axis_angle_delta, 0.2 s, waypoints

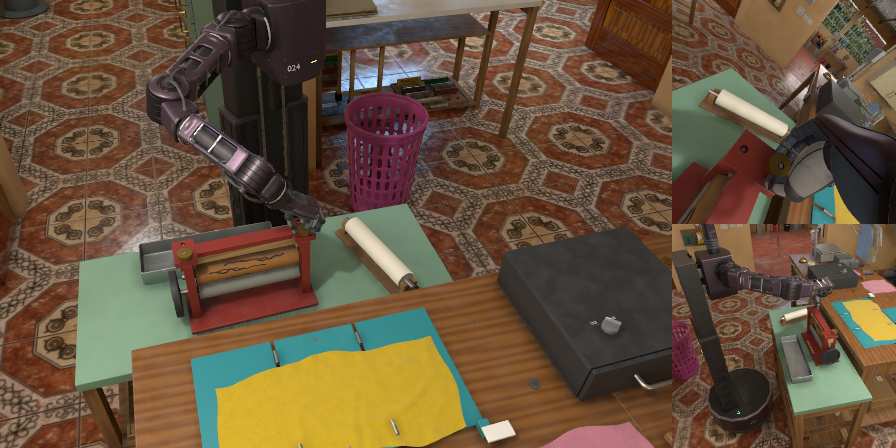R 520 -262 214, 0 1 -100, 36 93 1, 23, tips 14 21 105, 19 57 105, 4 56 105, -8 35 47, -18 35 43. Base. Camera 1332 -777 1080, -60 45 -66, 58 81 2

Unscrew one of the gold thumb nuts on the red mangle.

position: -0.1 0.2 0.0; rotation: -0.26 -0.40 0.88 0.2; gripper: 0.8; thumb: 0.0 1.2 -0.3; index: 0.0 -0.6 -0.1; middle: 0.0 -0.5 -0.2; ring: -0.1 0.1 -0.1; little: 0.0 -0.1 0.1
base: 0.0 0.0 0.1
